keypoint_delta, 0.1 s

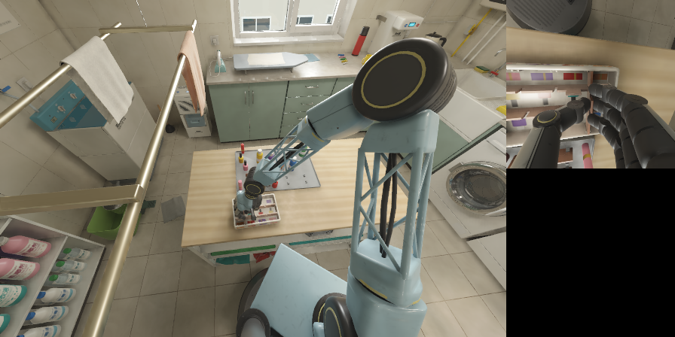R -44 812 338, -20 98 -3, -97 -21 -14, 0, tips 0 -11 176, 30 5 176, 0 12 179, -30 5 176. Base. Head 31 53. Camera 874, 0 80 60, 100 0 0

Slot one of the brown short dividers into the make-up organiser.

R500500499505501501496499500t500499500i500500500m500501500r500501500 B500500500 E499500
